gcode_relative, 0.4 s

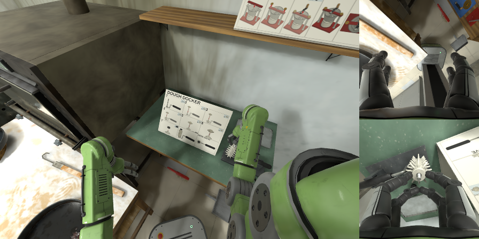R 413 -420 133, 3 -3 -100, 86 51 1, 23, tips 18 -19 146, 18 20 146, -18 6 142, -18 -6 142. L 394 201 129, 0 0 -100, 0 -100 0, 126, tips 18 74 147, 18 -74 147, -18 -74 147, -18 74 147. Base. Camera 107 -19 812, 62 -15 -77, -24 -97 0

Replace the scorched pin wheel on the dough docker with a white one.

T1 G91 G1 X0.4 Y0.5 Z0.5 A0.0 B0.1 C0.0 S29.2
T1 M100 (thumb) 0.0 -8.4 1.4
T1 M100 (index) 0.0 8.8 2.1
T1 M100 (middle) 0.0 4.8 1.3
T1 M100 (ring) 0.0 -4.7 1.3
